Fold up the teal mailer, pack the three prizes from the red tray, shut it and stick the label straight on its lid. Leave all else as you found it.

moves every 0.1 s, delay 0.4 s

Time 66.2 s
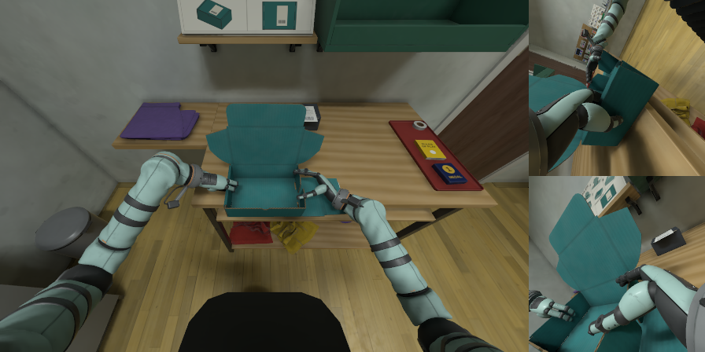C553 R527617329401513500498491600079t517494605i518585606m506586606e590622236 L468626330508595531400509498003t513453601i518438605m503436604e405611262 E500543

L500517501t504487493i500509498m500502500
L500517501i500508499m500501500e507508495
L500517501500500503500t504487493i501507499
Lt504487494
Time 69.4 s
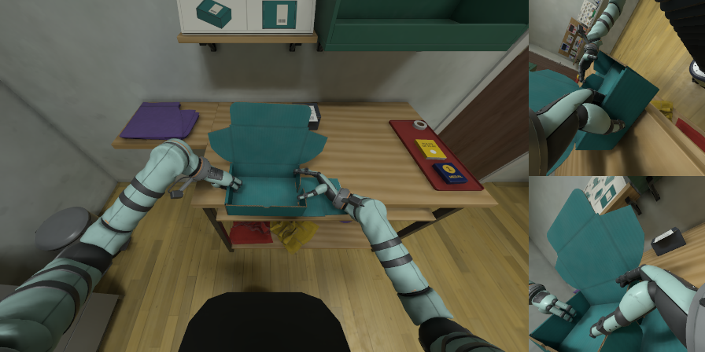C553 R527616329401513500499491600080t514493604i518585606m505586606e590621236 L470619329499599514400499500016t511462603i518434605m503433604e403599277 E500543

L512487488498474510500t499514500i500484491m500485493
L513488488498474510500t500512498i500486491m500485491
L516492490497474510500i500492494m500491494
L519496492497473510500t500504498i500498499m500497498e521475524
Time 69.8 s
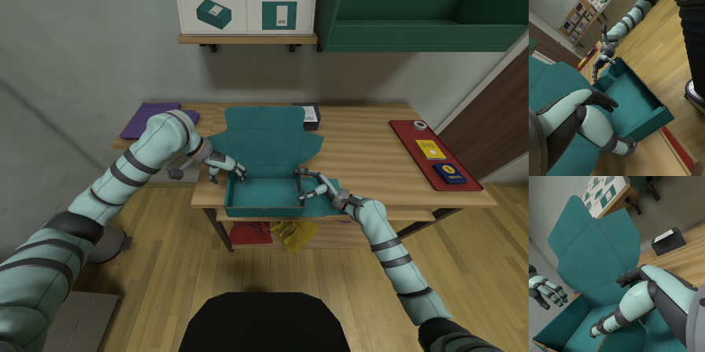C553 R527616329401513500498491600080t514493604i518585606m505586606e590622236 L474607326488599498404488476077t513501603i518412604m503411605e402588285 E500543

L524501495496473509500i500502502m500502501e529478524
R501499499 L529506498494474508500i500504503m500504503e535480523
R505494498501501498500 L529509500492476508500i500505503m500504503e538482520
R510489497501501495500 L525512501490479509500i500505503m500505503e538485516
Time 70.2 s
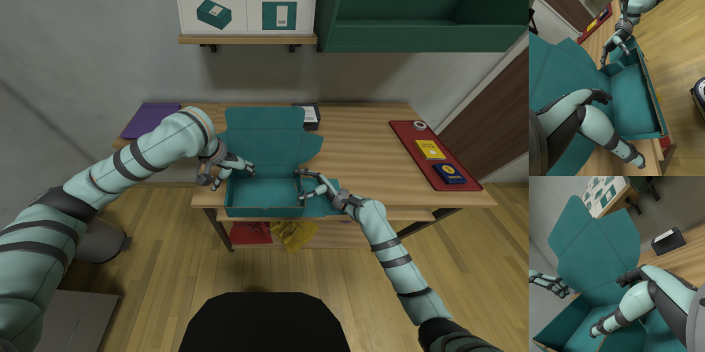C553 R527616329401513500498491600080t514493604i518585606m505586606e590622236 L480603321475596487423472442081t513514602i518397595m503395596e407576294 E500543

R516490499498501486500t499499500i500502500 L518517503486486510500i500504503m500505503e536493510
R520495501496501478500 L510523506482493509500i500504503m500505503
R520500503495502474500t500499500 L504530505484498507500i500504502m500504503
R515506503495502472500e524478518 L501534503489500505500m500503502
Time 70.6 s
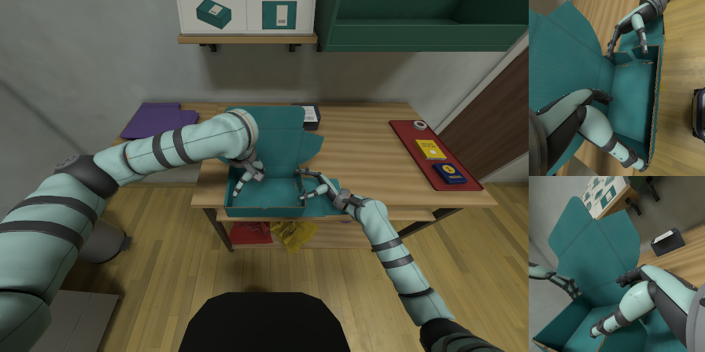C553 R528615328401516501499491600080t513493604i518585606m504586606e593620235 L491606320470589467455456422081t513515601i518401599m503399599e423567303 E500543

R506517502496501471500e509488518 L500530501494500502500
R498524501498501473500 L499523500
R496516499500500483500 L498512499
R498505499500500494500 L497508497i500496499
